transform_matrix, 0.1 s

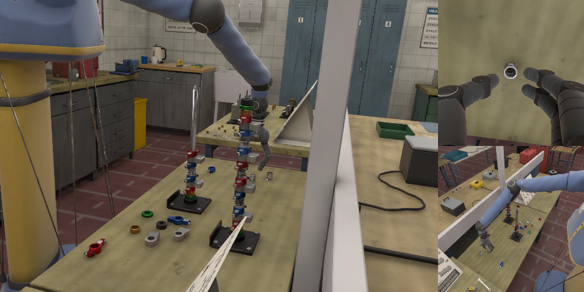R 836 -39 73, 0 0 -100, -99 16 0, 37, tips 0 -30 176, 15 29 178, -15 29 178. Base. Camera 650 -1614 602, 2 96 -28, 100 -1 6
matrix: -0.164 -0.986 -0.004 0.836 -0.986 0.164 -0.001 -0.039 0.001 0.004 -1.000 0.073; gripper: 0.037; thumb: 0.000 -0.030 0.176; index: 0.015 0.029 0.178; middle: -0.015 0.029 0.178
base: 0.000 0.000 0.000

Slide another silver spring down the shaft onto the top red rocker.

matrix: -0.164 -0.986 -0.004 0.836 -0.986 0.164 0.000 -0.038 0.000 0.004 -1.000 0.063; index: 0.015 0.028 0.178
